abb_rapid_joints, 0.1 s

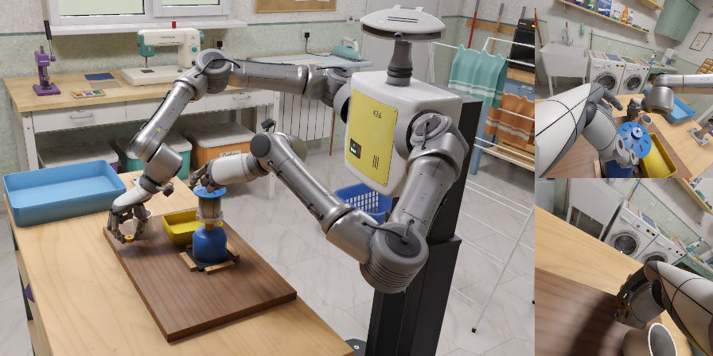R joints 93 40 -109 72 -111 43 -104, 760 -140 66, 0 1 -100, 99 -11 0, 19, tips 16 32 134, 25 67 135, 7 67 134, -11 46 60. L joints 54 52 -37 120 -123 60 -90, 568 11 279, 1 -76 -65, -100 -2 1, 59, tips 10 0 134, 16 -102 135, 7 -47 80, -11 -43 71. Torso joints 788. Base. Camera 919 1141 818, -36 -84 -41, -92 38 4
T_ROB_R: MoveAbsJ [92.7,39.8,-109.2,72.0,-110.6,42.8,-103.8], vmax, fine, tool0;
T_ROB_R: g_MoveTo 18.5;
T_ROB_R: Set_thumb [15.5,32.1,134.0];
T_ROB_R: Set_index [25.0,66.7,134.7];
T_ROB_R: Set_middle [7.1,67.1,134.1];
T_ROB_R: Set_ring [-11.0,46.3,60.1];
T_ROB_L: MoveAbsJ [54.2,51.7,-36.7,119.6,-122.6,60.0,-89.5], vmax, fine, tool0;
T_ROB_L: g_MoveTo 58.7;
T_ROB_L: Set_thumb [10.3,0.2,133.6];
T_ROB_L: Set_index [16.5,-102.5,135.2];
T_ROB_L: Set_middle [6.6,-47.0,79.9];
T_ROB_L: Set_ring [-10.6,-43.3,71.1];
Set_torso [788.0];
Set_base [0.0,0.0,0.0];

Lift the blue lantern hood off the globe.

T_ROB_R: MoveAbsJ [92.3,39.7,-109.3,71.8,-110.9,42.5,-103.6], vmax, fine, tool0;
T_ROB_R: g_MoveTo 3.4;
T_ROB_R: Set_thumb [14.7,41.0,131.1];
T_ROB_R: Set_index [24.0,61.9,133.1];
T_ROB_R: Set_middle [7.3,64.0,132.9];
T_ROB_R: Set_ring [-11.0,45.4,60.7];
T_ROB_L: MoveAbsJ [54.4,50.9,-37.2,119.6,-123.8,60.3,-89.1], vmax, fine, tool0;
T_ROB_L: g_MoveTo 52.2;
T_ROB_L: Set_thumb [11.3,-5.8,133.7];
T_ROB_L: Set_index [16.5,-96.5,135.2];
T_ROB_L: Set_middle [6.6,-47.0,80.0];
T_ROB_L: Set_ring [-10.6,-43.5,70.7];
Set_base [0.1,0.1,0.0];
